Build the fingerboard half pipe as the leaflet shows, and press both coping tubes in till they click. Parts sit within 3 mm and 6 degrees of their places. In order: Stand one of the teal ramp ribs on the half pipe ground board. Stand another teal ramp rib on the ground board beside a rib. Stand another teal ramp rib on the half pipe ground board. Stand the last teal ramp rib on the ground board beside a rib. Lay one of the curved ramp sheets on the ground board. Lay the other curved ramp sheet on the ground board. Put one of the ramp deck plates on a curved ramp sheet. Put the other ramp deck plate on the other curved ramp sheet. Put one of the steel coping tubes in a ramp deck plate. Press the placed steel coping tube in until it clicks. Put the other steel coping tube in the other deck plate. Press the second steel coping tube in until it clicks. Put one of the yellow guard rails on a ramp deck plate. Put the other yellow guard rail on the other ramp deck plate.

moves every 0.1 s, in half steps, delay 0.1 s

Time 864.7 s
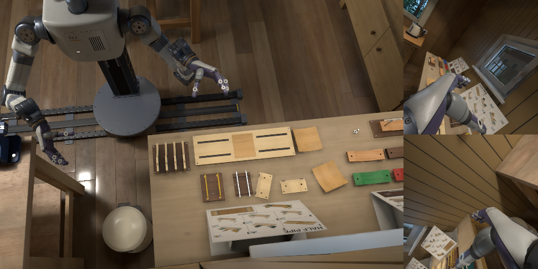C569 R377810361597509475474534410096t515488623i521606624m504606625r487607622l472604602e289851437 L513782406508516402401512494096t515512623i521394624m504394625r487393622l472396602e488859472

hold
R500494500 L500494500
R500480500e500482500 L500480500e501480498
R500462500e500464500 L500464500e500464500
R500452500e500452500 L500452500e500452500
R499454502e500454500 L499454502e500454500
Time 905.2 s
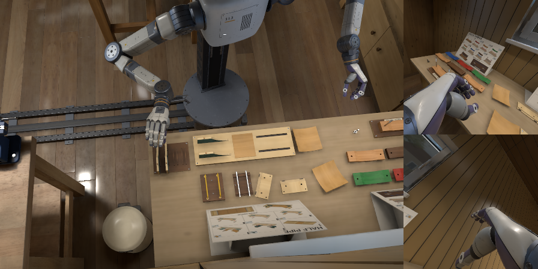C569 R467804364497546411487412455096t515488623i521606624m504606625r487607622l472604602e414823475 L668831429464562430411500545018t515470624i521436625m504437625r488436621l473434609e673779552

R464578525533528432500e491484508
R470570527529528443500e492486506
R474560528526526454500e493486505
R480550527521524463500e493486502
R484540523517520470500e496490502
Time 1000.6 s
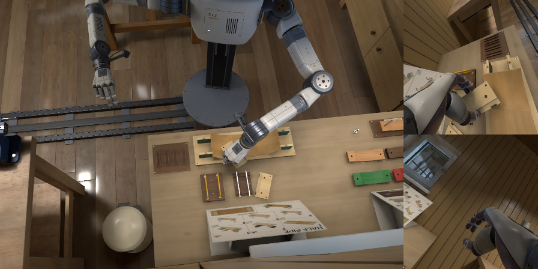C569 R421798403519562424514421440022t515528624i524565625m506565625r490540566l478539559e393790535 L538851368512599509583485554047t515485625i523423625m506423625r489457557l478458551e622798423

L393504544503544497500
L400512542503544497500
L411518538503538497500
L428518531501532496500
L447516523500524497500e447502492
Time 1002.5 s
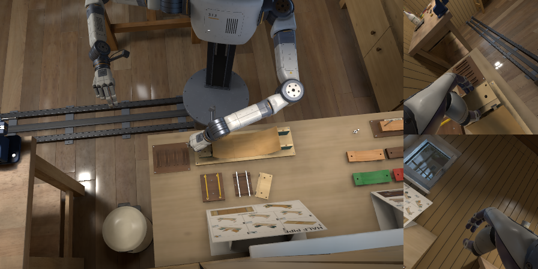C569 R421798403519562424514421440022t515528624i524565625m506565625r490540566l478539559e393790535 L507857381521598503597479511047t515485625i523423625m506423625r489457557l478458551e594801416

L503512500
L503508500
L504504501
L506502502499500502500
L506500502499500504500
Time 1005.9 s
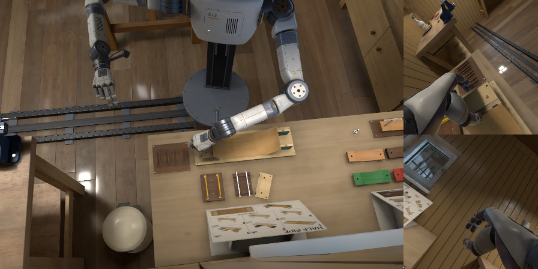C569 R421798403519562424514421440022t515528624i524565625m506565625r490540566l478539559e393790535 L509858382512599502599488512061t515491624i524416625m506415625r490460566l479461559e599804418

L500490500
L500480497500496500500
L503476497500490500500t500505500i500495500m500495500
L508472494500480500500
L516476490499468502500e524482499
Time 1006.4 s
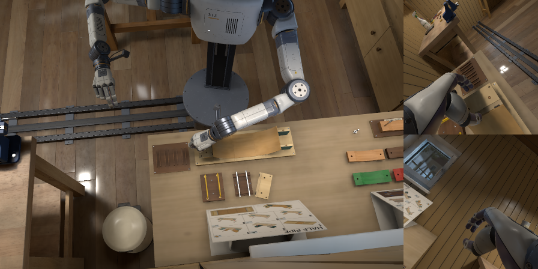C569 R420798403519562424514421440022t515528624i524565625m506565625r490540566l478539559e393790535 L509854381512599503598488516065t515493625i524413626m506413626r490460566l479461559e600803417

L528482482499454502500i500498500e534482503
L538492477500446503500e539488506
L544498472500440503500
L548502470499440502500
L552506468499438502500
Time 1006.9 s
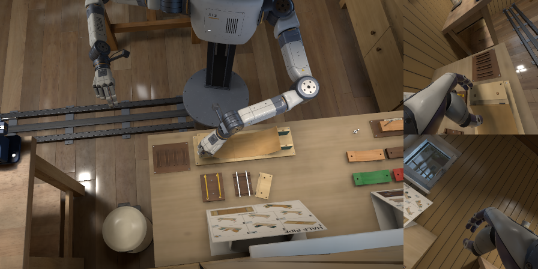C569 R421798403519562424514421440022t515528624i524565625m506565625r490540566l478539559e393790535 L517851376508599507582490556071t515496625i524410626m506411625r490460566l479461559e608800418

L555508468499438502500
L557510466497438500500
L558510465497438500500
L559512463497438500500e516500506
L559514463497438500500
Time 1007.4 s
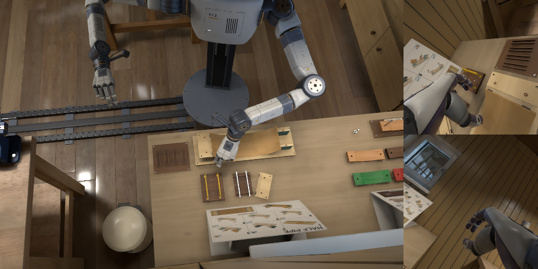C569 R421798403519562424514421440022t515528624i524565625m506565625r490540566l478539559e393790535 L531853367503600508541492591071t515496625i524410626m506411625r490460566l479461559e615801421

L562514463497438500500
L562516463497438500500
L562516463498438499500
L559518463498438499500
L559520463497438497500
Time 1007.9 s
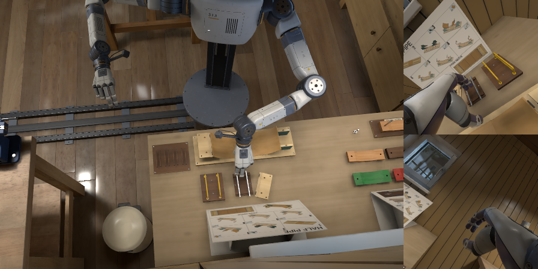C569 R421798403519562424514421440022t515528624i524565625m506565625r490540566l478539559e393790535 L547857358499600506487494599071t515496625i524410626m506411625r490460566l479461559e617803422

L559520463497438497500e481506495
L558520465497438497500e477504494
L558520465498438499500e472506493
L558522465498438499500e465508492
L557524466498440496500
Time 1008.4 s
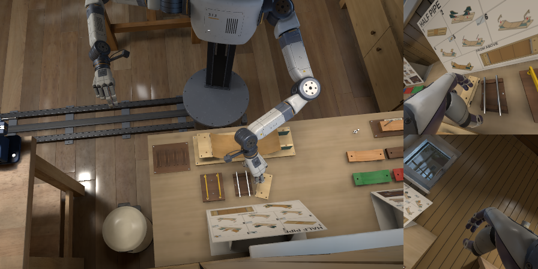C569 R421798403519562424514421440022t515528624i524565625m506565625r490540566l478539559e393790535 L562862348497600503437496578071t515496625i524410626m506411625r490460566l479461559e612805421

L554524467498440496500
L550524468500442497500
L543520473500448497500
L535516480498456496500
L524512486497468497500
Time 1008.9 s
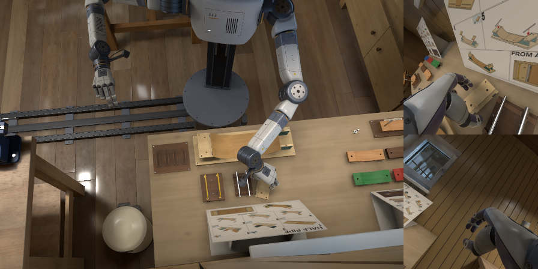C569 R420798403519562424514421440022t515528624i524565625m506565625r490540566l478539559e393790535 L575868341498600501408498538071t515496625i524410626m506411625r490460566l479461559e599807419

L516508490498480499500
L508504494500490500500
hold
hold
hold
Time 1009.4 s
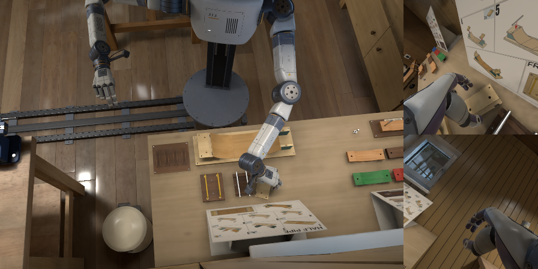C569 R421798403519562424514421440022t515528624i524565625m506565625r490540566l478539559e393790535 L578869338499600500403499526071t515496625i524410626m506411625r490460566l479461559e592806418

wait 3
L500504500
L500508500
L502514501
L502518501
L502526501
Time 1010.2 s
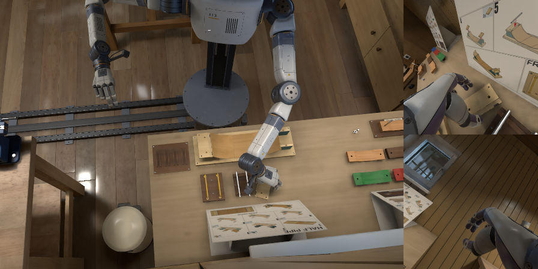C569 R421798403519562424514421440022t515528624i524565625m506565625r490540566l478539559e393790535 L578870339499600500403499526071t515496625i524410626m506411625r490460566l479461559e592807418

L500528500
L502528501
L503522500
L502516501
L500510500
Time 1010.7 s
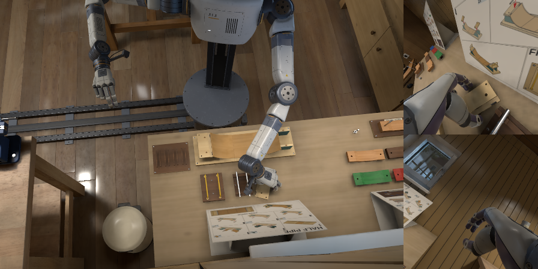C569 R420798403519562424514421440022t515528624i524565625m506565625r490540566l478539559e393790535 L578877339499600500403499526071t515496625i524410626m506411625r490460566l479461559e589810419

hold
L500504500500498500500
hold
Lt500489500i500511500m500512500
Lt500488500
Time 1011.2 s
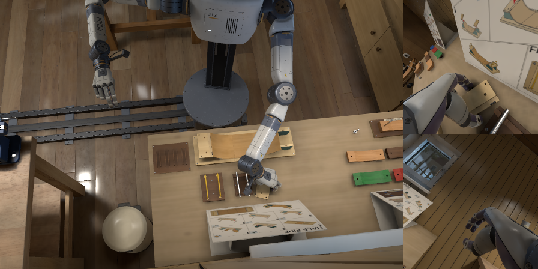C569 R420798403519562424514421440022t515528624i524565625m506565625r490540566l478539559e393790535 L578878339499600500403499525071t515496625i524410626m506410625r490460566l479461559e588810419

Lt500489500i500511500m500512500
Lt500501500i500500499m500504500
Lt501496500i500502500m500501500r500500499
Lt501489499i499504499m500504499r500500497l501499498
Lt501485499i499506500m500505499
Lm500506499r500500497l501499497
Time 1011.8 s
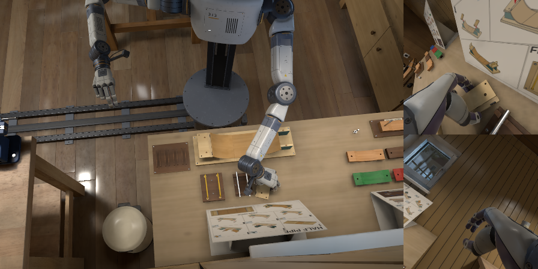C569 R421798403519562424514421440022t515528624i524565625m506565625r490540566l478539559e393790535 L578878339499600500403499525055t515489625i524419625m506418625r490460565l479461559e588810419

Li500508500m500508499r500500497
Lt500494500i500505500m500505500l500500498
Lt501495499r500500497l500500498
Lt501495499i500504499m500504499r500499498
Lt501491499i500507499m500507499r500499498l500499498
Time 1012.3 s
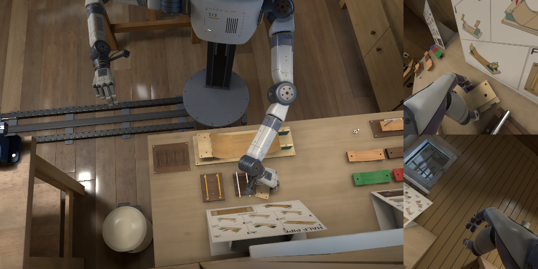C569 R421798403519562424514421440022t515528624i524565625m506565625r490540566l478539559e393790535 L578877339499600500403499525048t515484624i524420626m506420625r490460561l479460555e589810419

hold
L499504502t501488499i499508500m500508499r500499498
L499498502t501487498i499508499m500508498l500499499
L500490500
L498480499t501485498r500499498l500499498
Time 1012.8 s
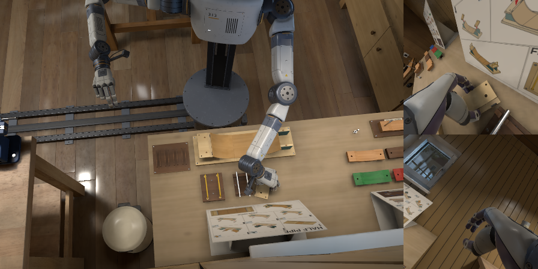C569 R420798403519562424514421440022t515528624i524565625m506565625r490540566l478539559e393790535 L578877339499600500403499525047t515484624i524422625m507422625r490458558l478459553e589810419

L500464500
L500452500e522476492
L500438500
L500430500
L500430500
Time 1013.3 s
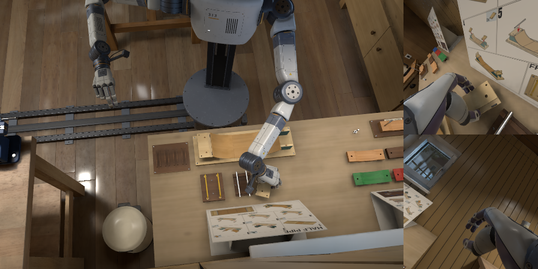C569 R421798403519562424514421440022t515528624i524565625m506565625r490540566l478539559e393790535 L578866339499600500403499525047t515485625i524423625m507423625r490457556l478458551e593806417

L500434500
L500452500
L500470500
L500486500
hold
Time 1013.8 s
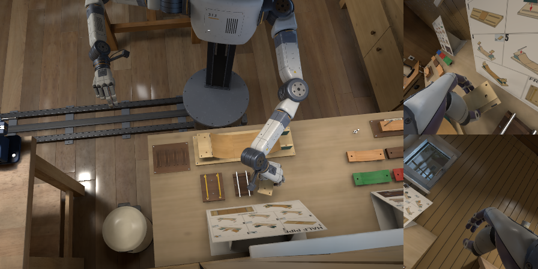C569 R421798403519562424514421440022t515528624i524565625m506565625r490540566l478539559e393790535 L578853339499600500403499525047t515485625i524423625m507423625r490457556l478458551e597800416

hold
hold
B501498501
B503491504
B505480508
B507469512
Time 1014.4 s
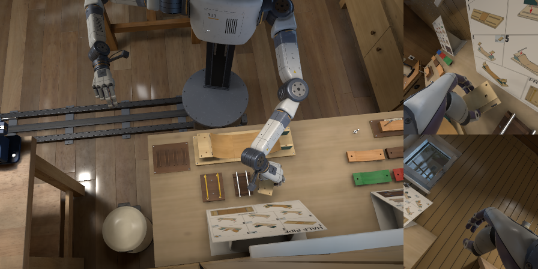C569 R420798402519562424515421440022t515528624i524565625m506565625r490540566l478539559e392790534 L578853339499600500403499524047t515485625i524423625m507423625r490457556l478458551e596800416

B509460516
B511451519
B512444522
Lt503485497m499506499 B512438524
B512434526
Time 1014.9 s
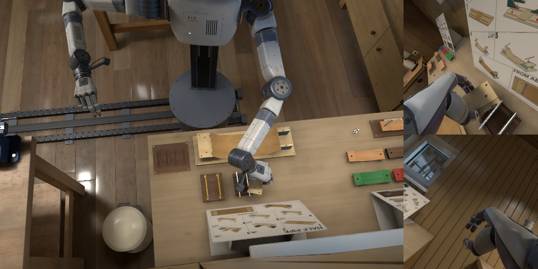C569 R403798392524562425519421441022t515528624i524565625m506565625r490540566l478539559e369790523 L565853340499600500402499518047t515485625i524423625m507423625r490457556l478458551e581800418

B512432527
B510431528
B508432527
Lt500485498m500506499 B506435526
B505440524
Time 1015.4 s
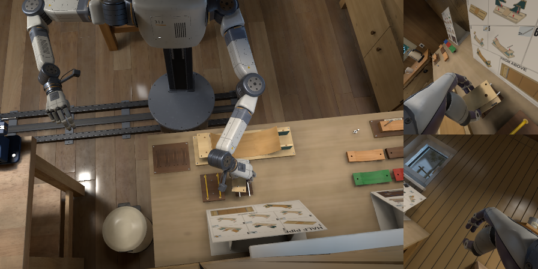C569 R380799379532562428524421443022t515528624i524565625m506565625r490540566l478539559e334790506 L546853342499600500400499508047t516485624i524422625m506422625r490457556l478458551e555800422

B504446521
B502454518
B501462515
B501473511
B500483507
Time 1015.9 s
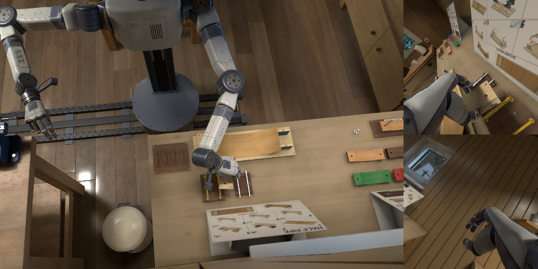C569 R365799371537562430528421445022t515528624i524565625m506565625r490540566l478539559e309790493 L533853345499600500400499501047t515485624i524423625m506422625r490457556l478458551e535800425

hold
hold
hold
hold
hold
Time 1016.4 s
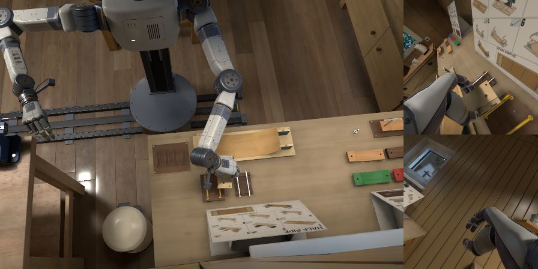C569 R364798370537562431529421445022t515528624i524565625m506565625r490540566l478539559e305790490 L533853346499600500400499500047t515485624i524423625m506422625r490457556l478458551e532800426

hold
hold
hold
hold
hold
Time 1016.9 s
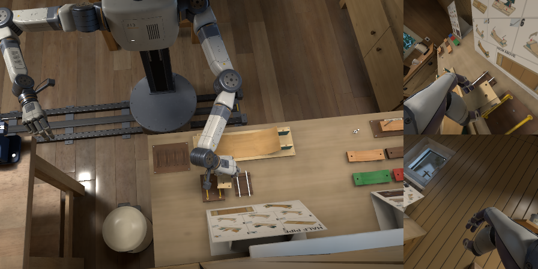C569 R364798370537562431529421445022t515528624i524565625m506565625r490540566l478539559e305790490 L532853346499600500400499500047t515485624i524423625m506422625r490457556l478458551e532800426

L502500501
L509498505
L521494512
L539492525500498503500
L559490536501496506500
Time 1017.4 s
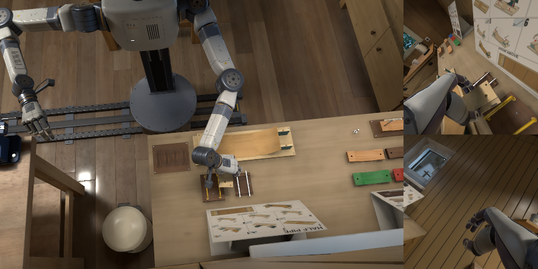C569 R363798370537562431529421445022t515528624i524565625m506565625r490540566l478539559e305790490 L535852347499600500400499500047t515485624i524423625m506422625r490457556l478458551e534800426

L577488548499496507500
L587488554499496507500
L595492558499496507500e585496560
L595494558499496507500e580492564
L595496558499496507500
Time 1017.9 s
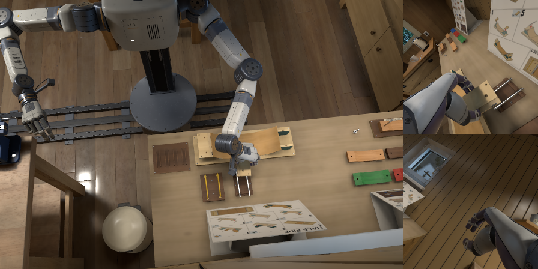C569 R364798370537562431529421445022t515528624i524565625m506565625r490540566l478539559e305790491 L555850360493600499400493497047t515485624i524423625m506422625r490457556l478458551e553801438

L596496559499496507500
L596498559501498506500
L596502559501498506500
L595506561499496507500
L595506558499496507500e542488566
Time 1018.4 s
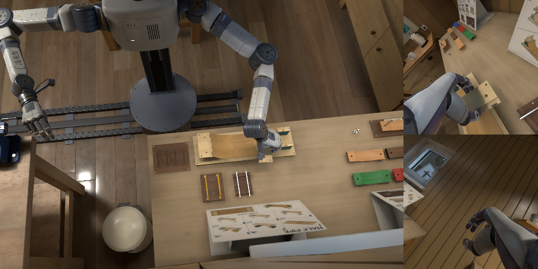C569 R364798370537562431529421445022t515528624i524565625m506565625r490540566l478539559e305790490 L579850375488599499401488494047t515485624i524423625m506422625r490457556l478458551e570799455

L595510558499496507500e537484562
L589512556499496507500
L580516551498496506500
L563516540498496506500
L544514526
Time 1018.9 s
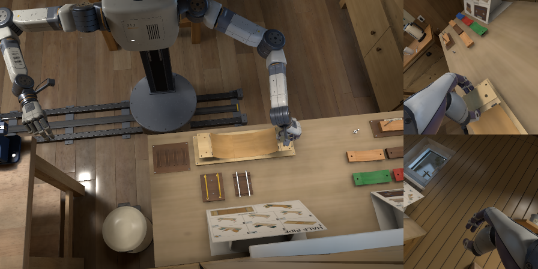C569 R364798370537562431529421446022t515528624i524565625m506565625r490540566l478539559e305790490 L601853389481598497402481491047t515485624i524423625m506422625r490457556l478458551e578797470

L526510516500498503500
L512506507
hold
hold
hold
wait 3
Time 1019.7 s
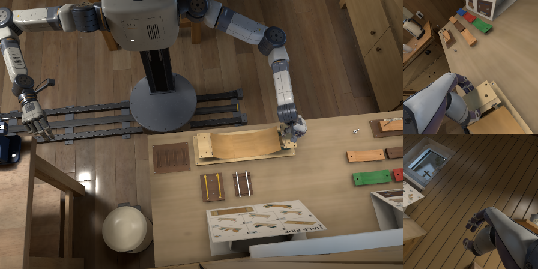C569 R364798370537562431529421445022t515528624i524565625m506565625r490540566l478539559e305790490 L606855392480598496403479490047t515485624i524423625m506422625r490457556l478458551e580797474

L500504500
L500508500500498500500
L499514502
L499516502
L499514502
L498510499
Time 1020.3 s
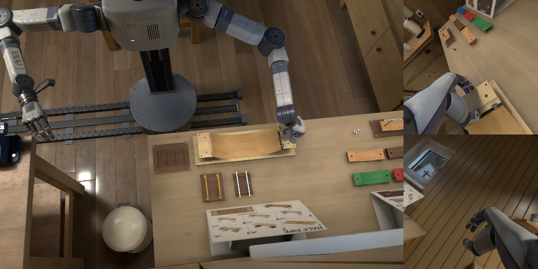C569 R364798370537562431529421445022t515528624i524565625m506565625r490540566l478539559e305790490 L606858392480598496403479489047t515485624i524423625m506422625r490457556l478458551e579798474

L496506499
L494504501
L494502501
L493502499500500497500
L496502499499500492500
